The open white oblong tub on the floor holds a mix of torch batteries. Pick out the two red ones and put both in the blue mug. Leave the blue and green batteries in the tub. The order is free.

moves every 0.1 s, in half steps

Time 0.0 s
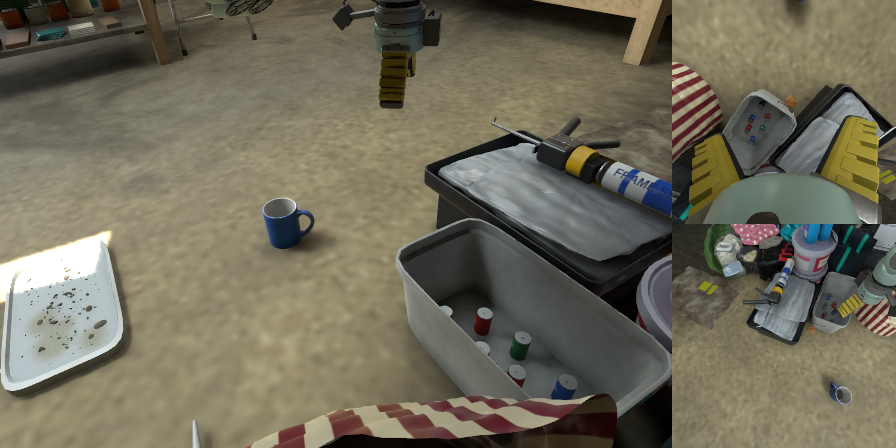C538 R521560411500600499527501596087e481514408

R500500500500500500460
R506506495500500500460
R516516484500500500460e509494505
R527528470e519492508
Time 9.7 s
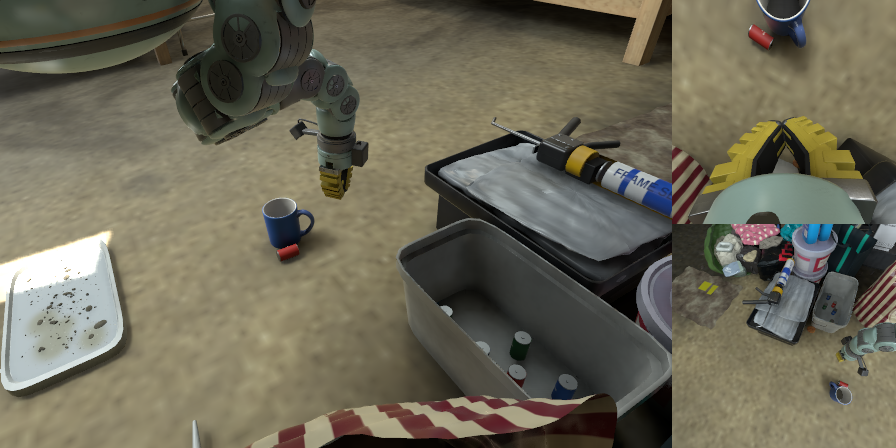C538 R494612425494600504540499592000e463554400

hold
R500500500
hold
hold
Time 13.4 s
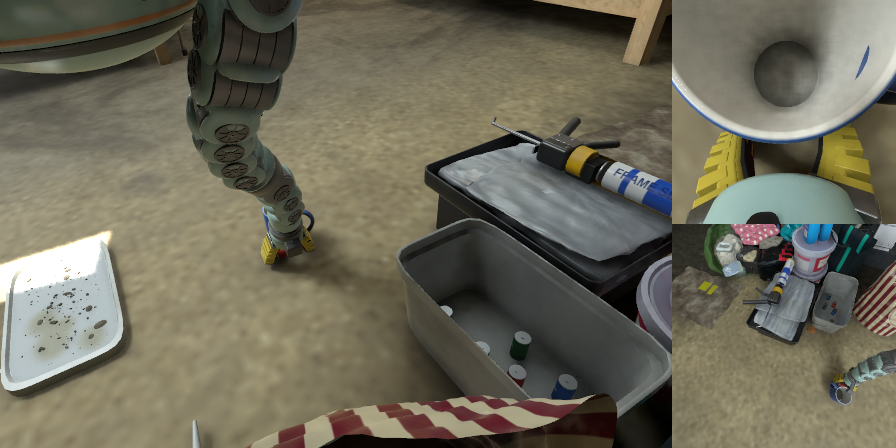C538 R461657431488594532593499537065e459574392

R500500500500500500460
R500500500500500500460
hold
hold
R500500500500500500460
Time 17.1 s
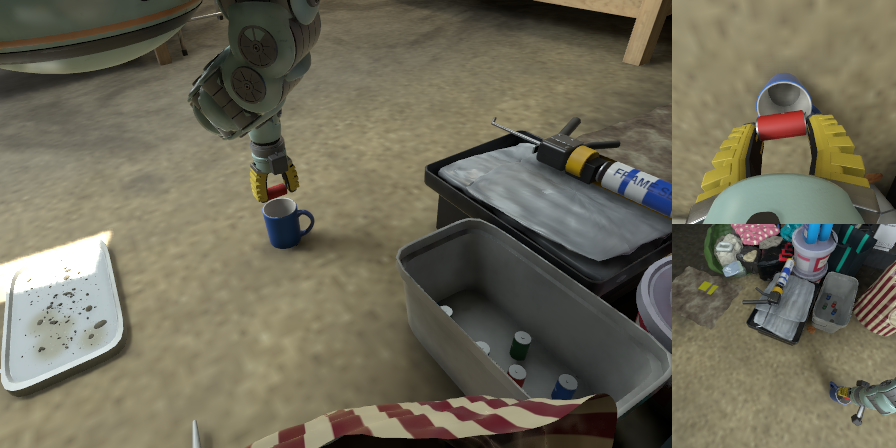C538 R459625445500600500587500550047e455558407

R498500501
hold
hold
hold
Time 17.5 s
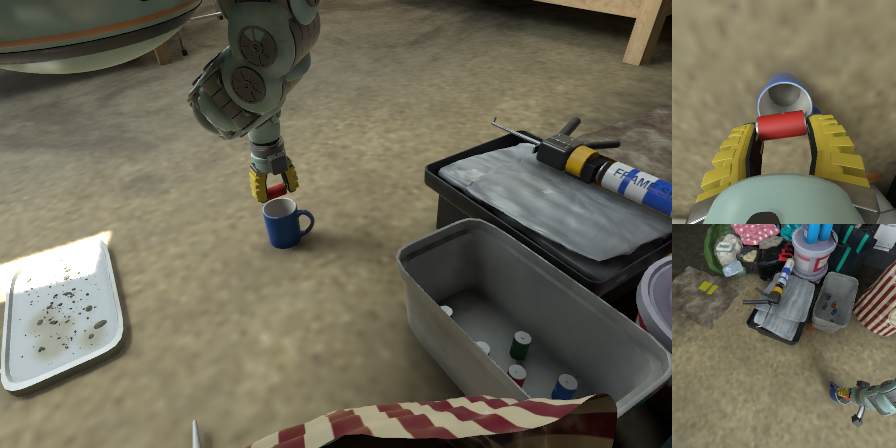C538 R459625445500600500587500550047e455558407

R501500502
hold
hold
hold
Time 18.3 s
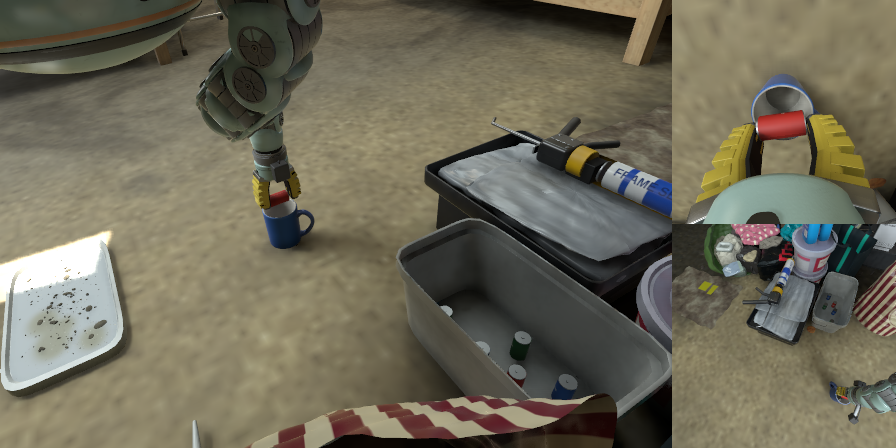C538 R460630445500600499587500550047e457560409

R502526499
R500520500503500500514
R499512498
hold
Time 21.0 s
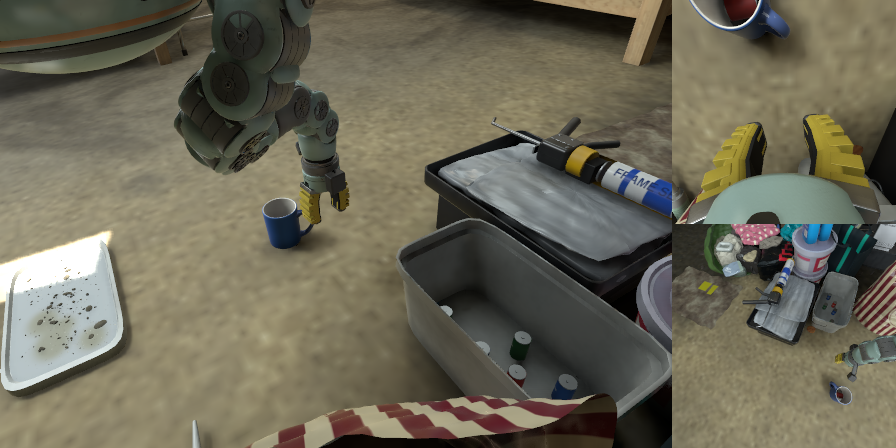C538 R490622421501600500581499559042e463563390

R582472433499486498500
R583472434497484497500e532498492
R583474431496486498500e527492514
R586478432499488498500e534492526
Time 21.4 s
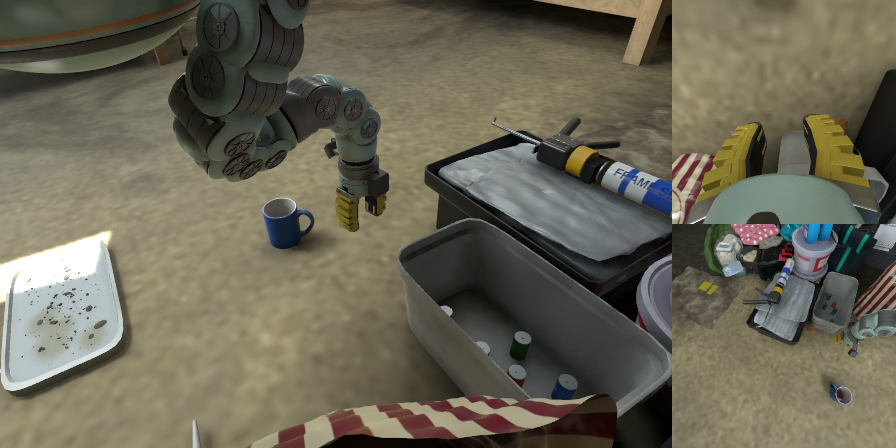C538 R506616406502600499574499567042e470563387

R588482430499486498500e547496532
R585486427497486497500e559496534
R584492426497486497500e569502524
R581500426497486497500e578506513
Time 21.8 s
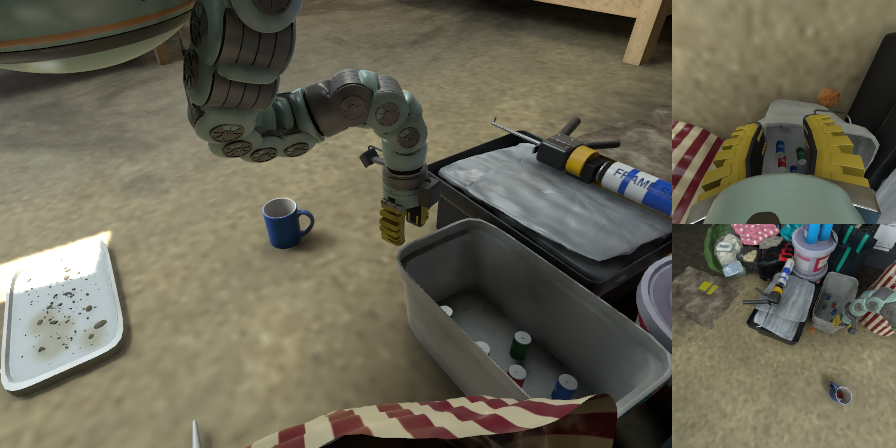C538 R522613393503600499569498573042e482562393

R577508421496488498500e583510497
R576514419497488497500e587510486
R571524416499488498500e581514470
R568532416499488498500e576518453
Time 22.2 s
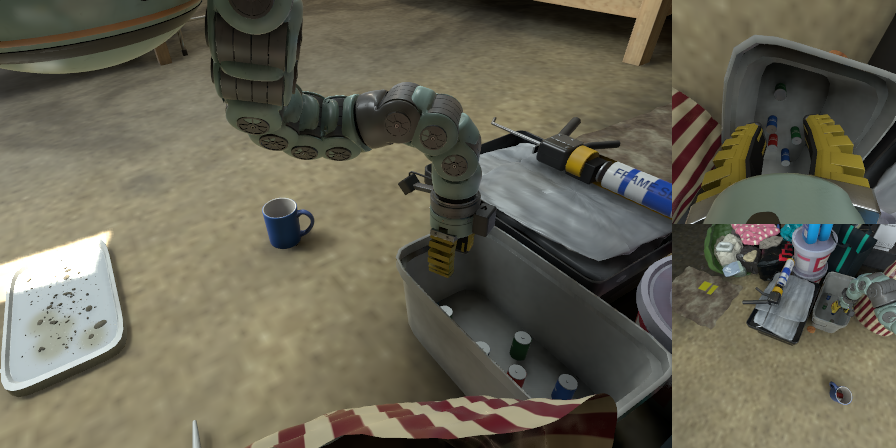C538 R540616375504600499561499579042e500565390

R561542416497490500500
R555546419497492497500
R545546422499494498500
R538544430499496498500
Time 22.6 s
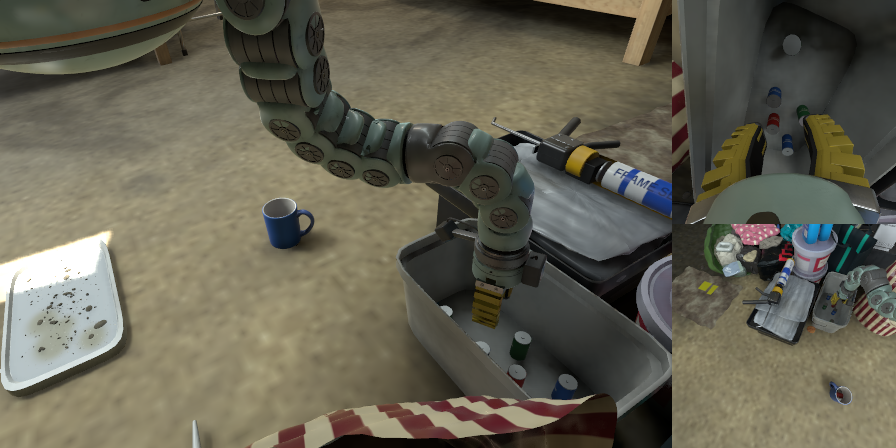C538 R550625360504600498556500583042e513569377

R533540442
R529534453
R522526467
R515518475
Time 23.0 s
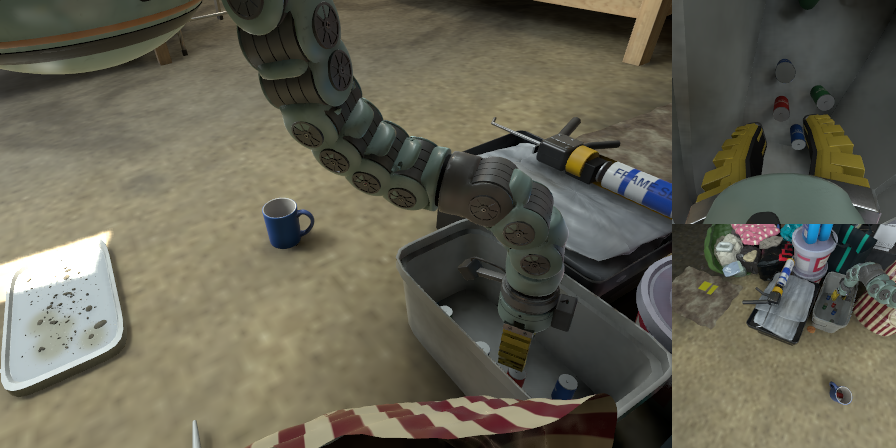C538 R557634347504600497555500584042e520569366

R507510486
R503504497
hold
hold
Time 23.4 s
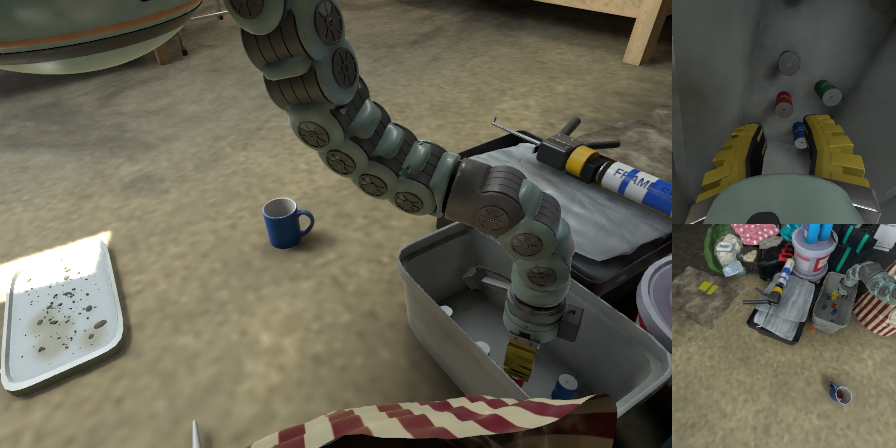C538 R558635345505600497555500584042e521569364

hold
R500514503
R498528501
R498540501502500499500
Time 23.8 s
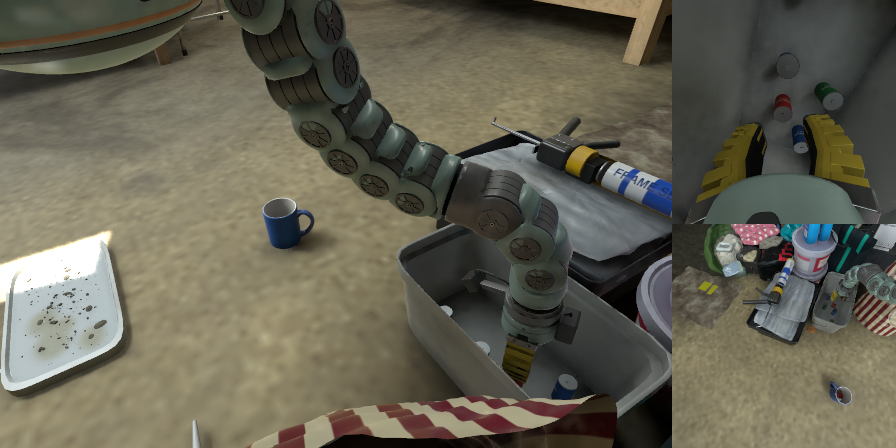C538 R558637345505600497555500584042e522570363

R498544501
R498540501
R501532502500500500460
R501526502500498500460
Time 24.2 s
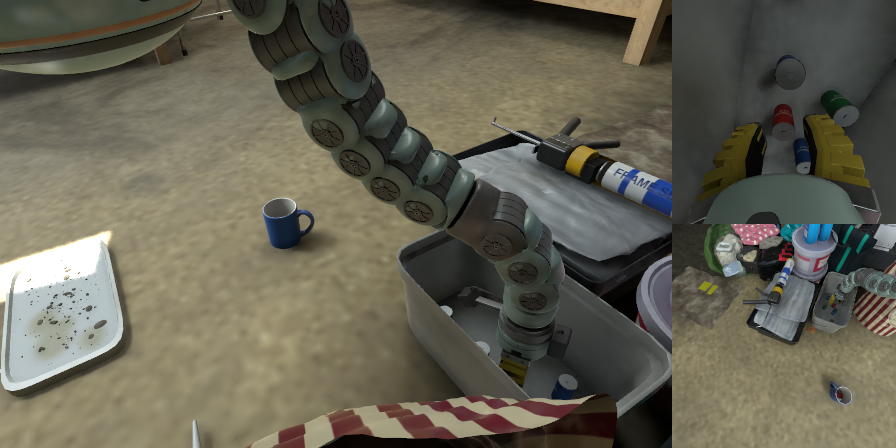C538 R558646345505600498555499584042e525570359

R500518500500500500460
R499510498
R497504500
R500500500500500500462
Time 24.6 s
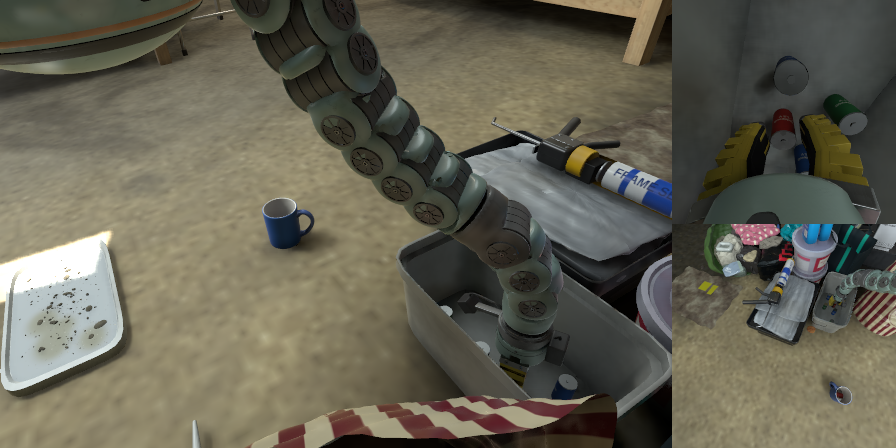C538 R558649345505600498555499584031e526570358

hold
hold
hold
hold
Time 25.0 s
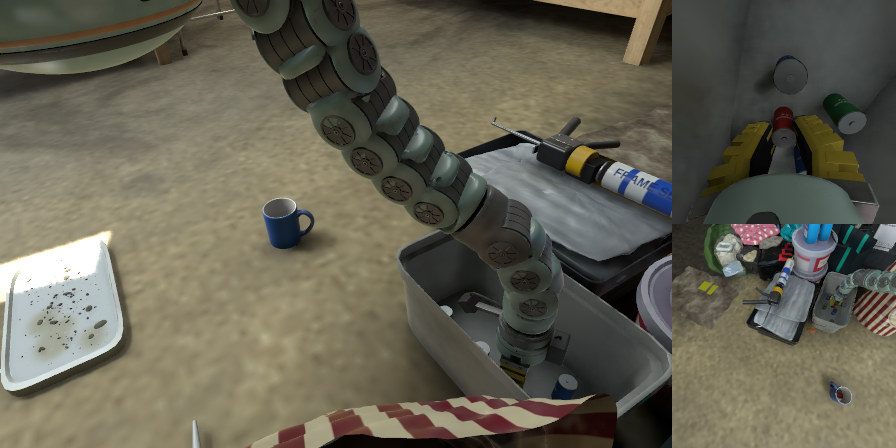C538 R558649346505600498555499584019e526570358

hold
hold
R497488505
R492472512
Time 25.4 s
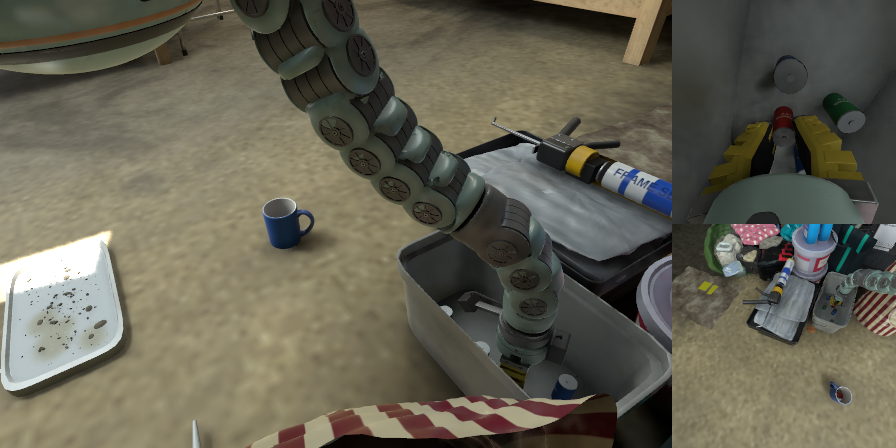C538 R558648346505600498555499584018e525570359

R488458520500498500500e470500545
R488448526e478492552
R489440530e484484560
R488432539e486476571
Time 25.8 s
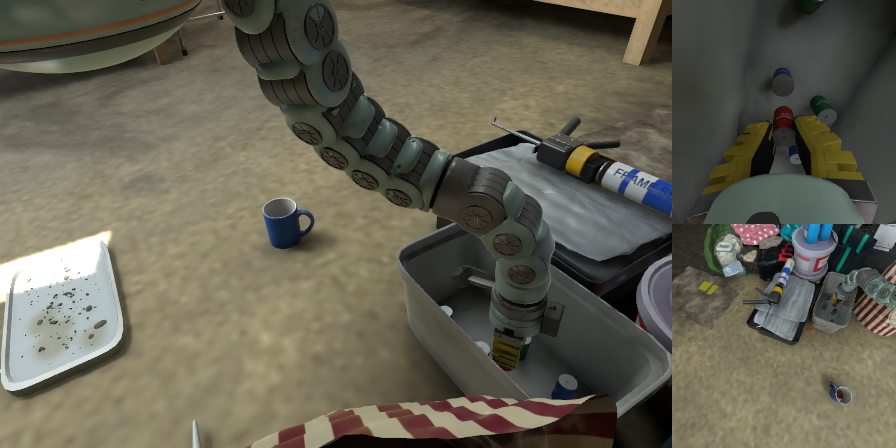C538 R555637351506600498554499584018e519569370

R483426545e489466579
R474422557e482460582
R466422569501500502500
R459428580
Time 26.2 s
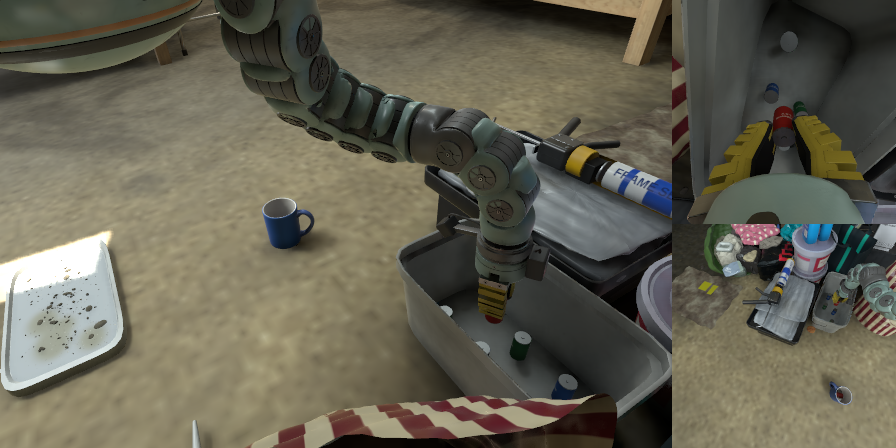C538 R550621362506600498554498584018e515562387

R456436585
R450448587
R447458587501500502500
R445470584
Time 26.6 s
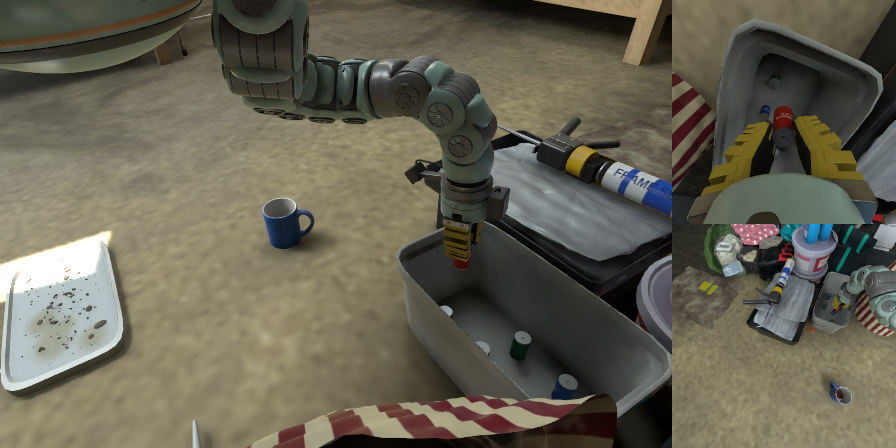C538 R540609379506600498555498584018e503554401

R442480581
R439488581500500503500e421482526
R434496583e413498507
R425504582501500502500e410506491
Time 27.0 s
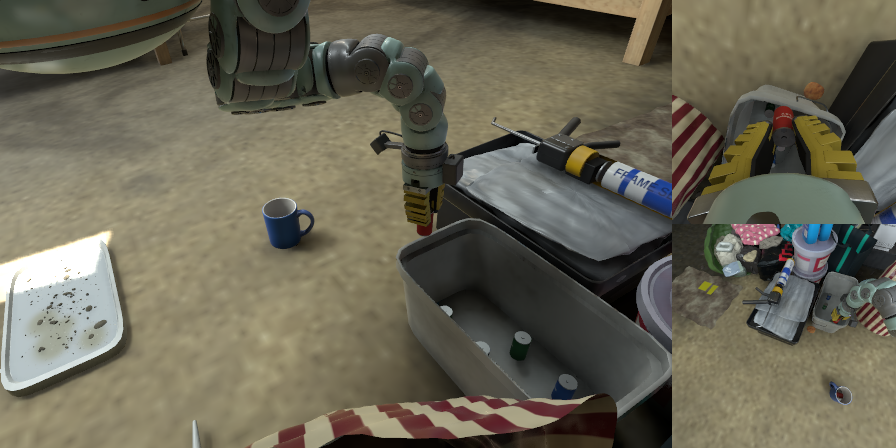C538 R528605396505600498555499584018e486550407

R419510582e414510480
R417516579e424514474
R416520577e437516474
R416522574e445510480
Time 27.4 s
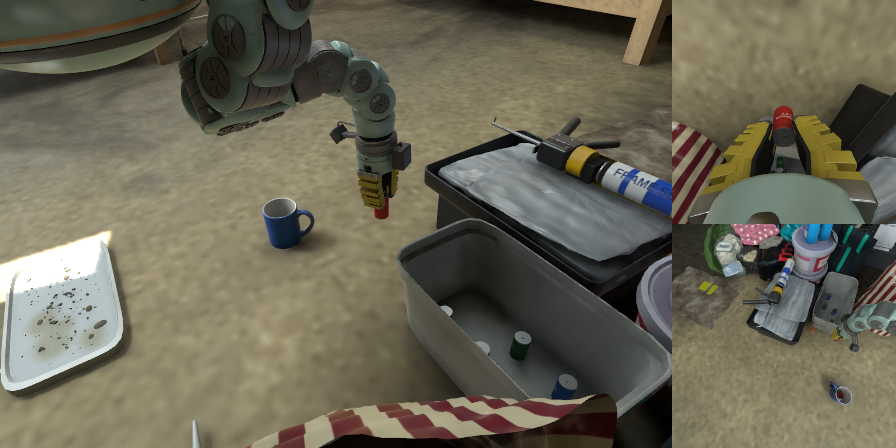C538 R511609412506600498554499584018e469553402

R415524573e454508488
R412524570e462510492
R410526566e468512495
R409528562e473512504
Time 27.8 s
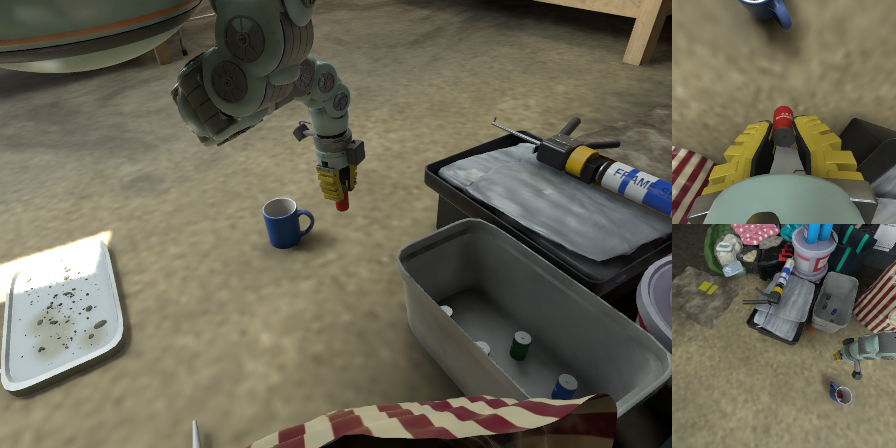C538 R493614427506600498554498584018e461555400

R410526561e476508515
R415524560e478500523
R420522558
R427518550
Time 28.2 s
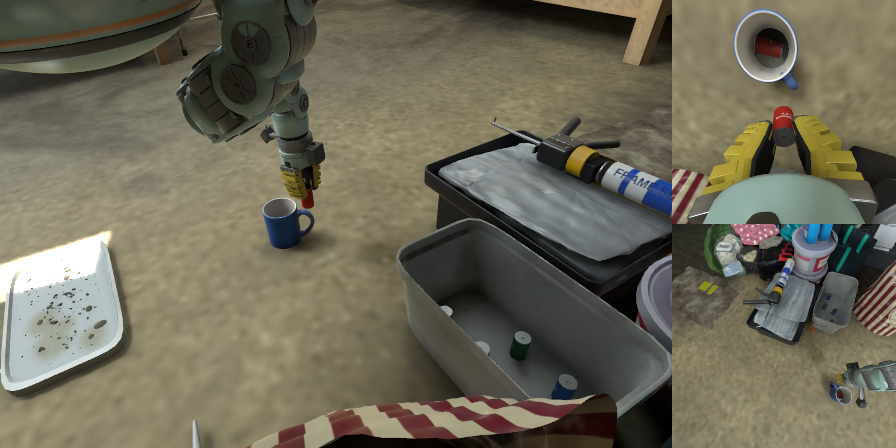C538 R474620439506600498554499584018e456556405

R440514544
R454512535
R466510525
R478506518
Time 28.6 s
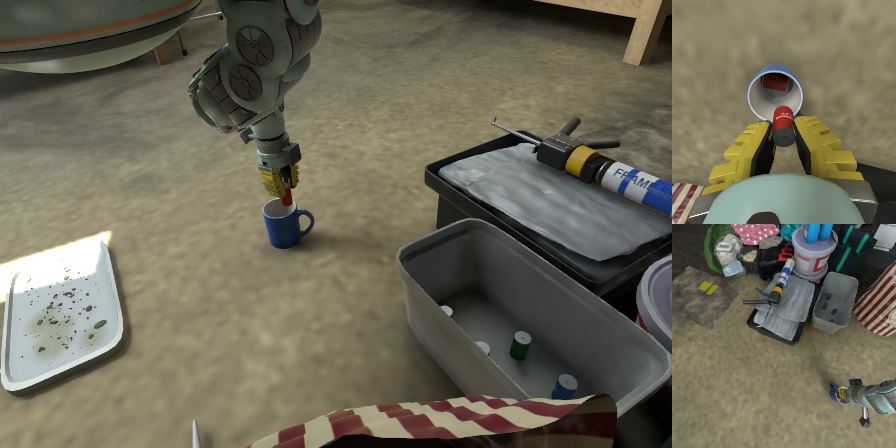C538 R464623446506600498554499584018e455556410

R490502510
R498500504
hold
hold
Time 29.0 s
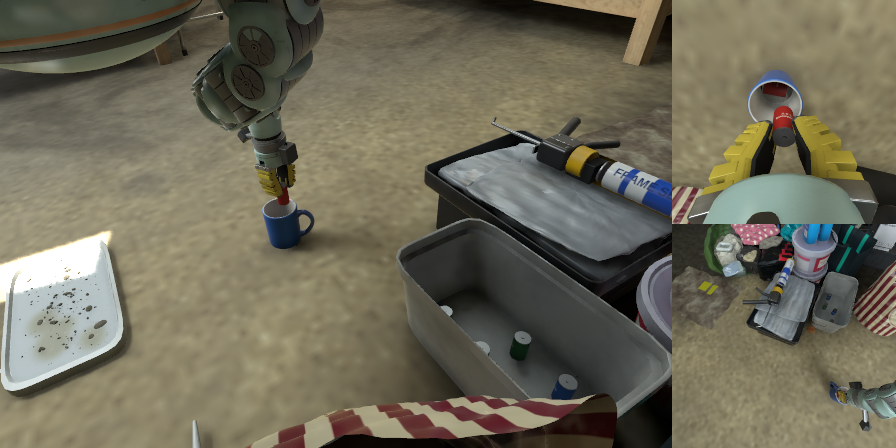C538 R462624448505600499555498584018e456556411

R500512490497500500500
R499526480496500498500
R501534476497500497500
R502536480497500497500
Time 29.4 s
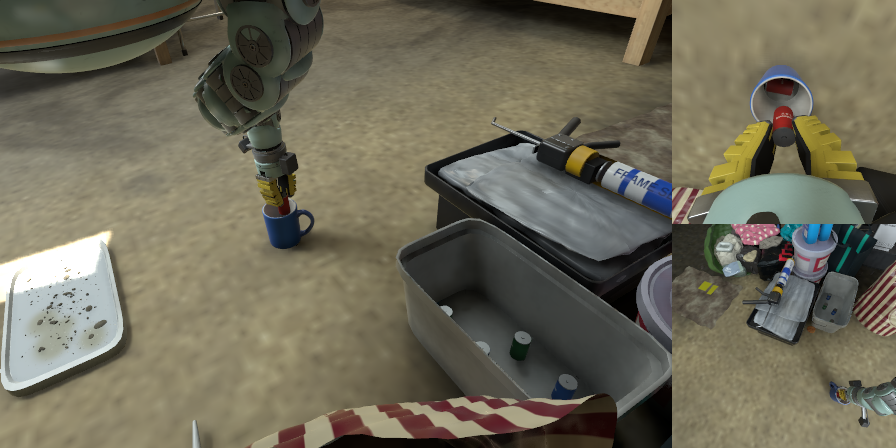C538 R462629444507600497555499584018e456558410

R501532486
R503524495500500500529
R503512500
hold
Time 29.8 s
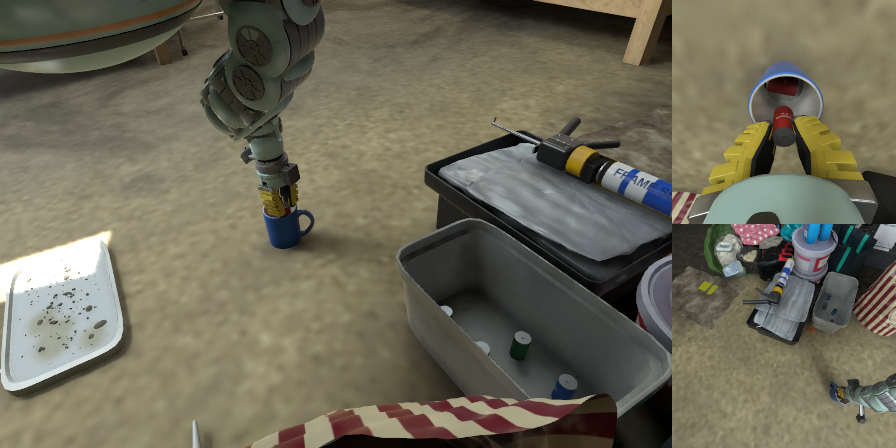C538 R462633443507600496555499584018e458561409

hold
hold
hold
hold
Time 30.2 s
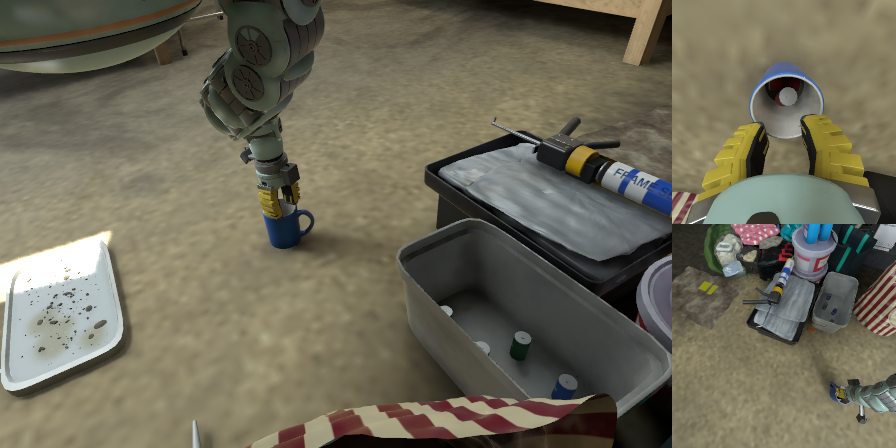C538 R462633443507600496555499584041e458561409

hold
hold
hold
R500484500
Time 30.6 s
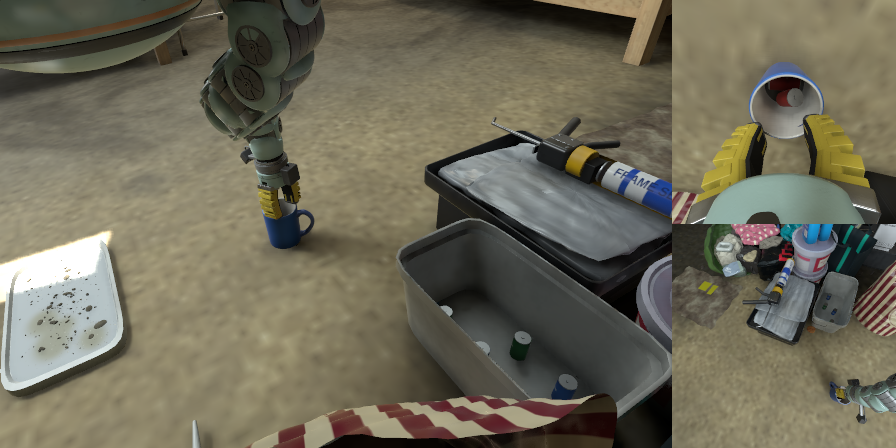C538 R462633443507600496555500584042e458561409

R500464500498500501540
R498442501501500504540
R497426500502500506540
R500418497503500503540e478468482
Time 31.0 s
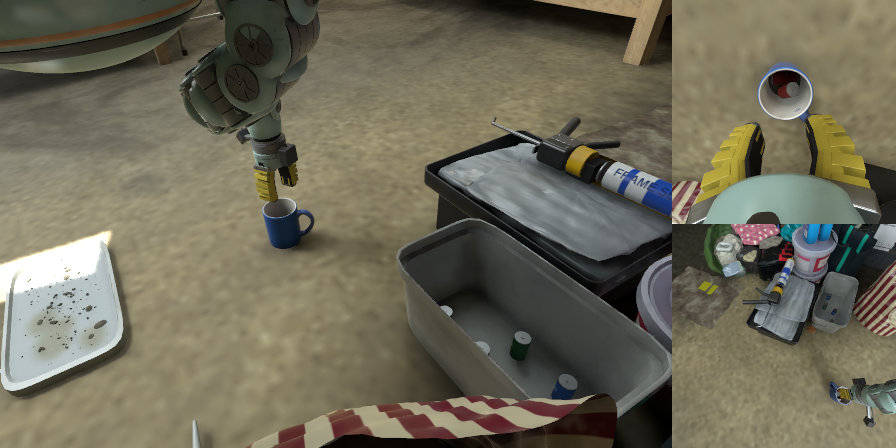C538 R462620443504600497555500584049e453555407

R499418496501500504540e486478483
R496428501501500504533e489480493
R497448503
R497472503500500500500
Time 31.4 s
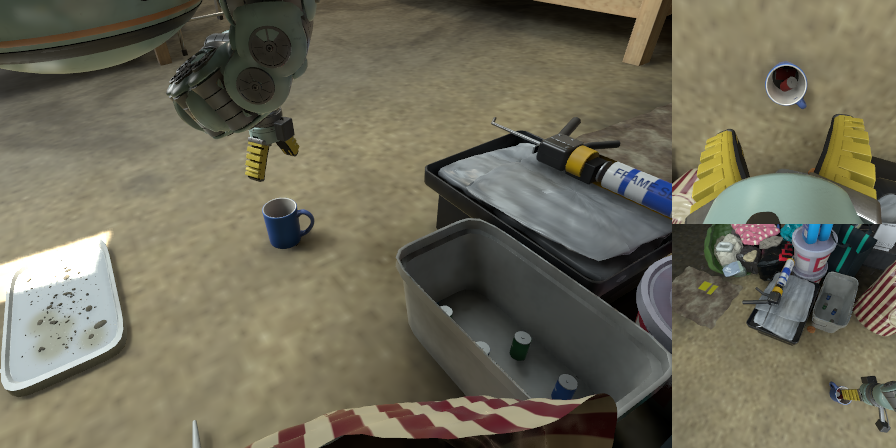C538 R462607443502600499555500584078e450550405

R498490501
hold
hold
hold
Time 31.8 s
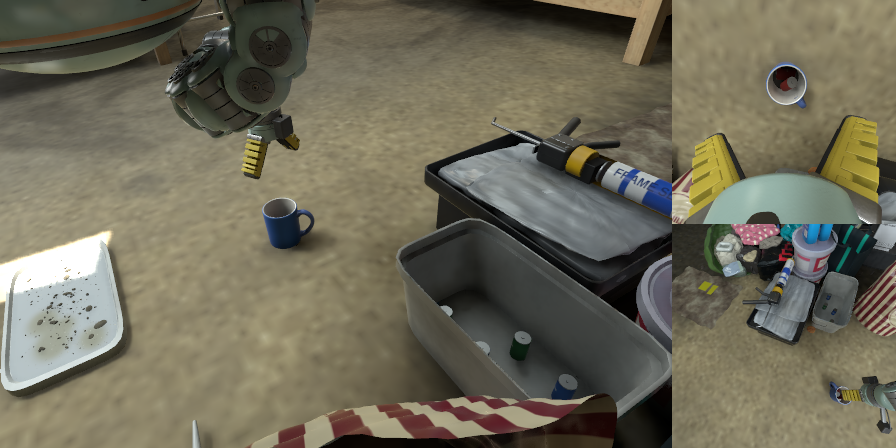C538 R462606443502600498555500584087e450550405

hold
R500500500
hold
hold
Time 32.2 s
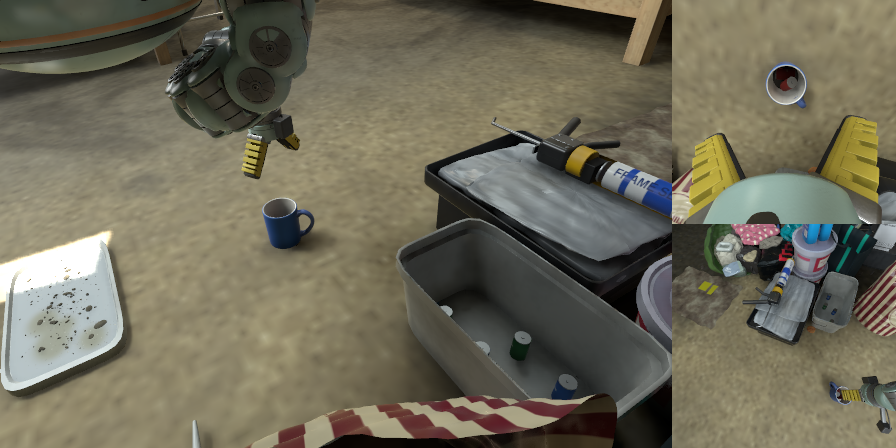C538 R462606443502600498555500584087e450550405

hold
hold
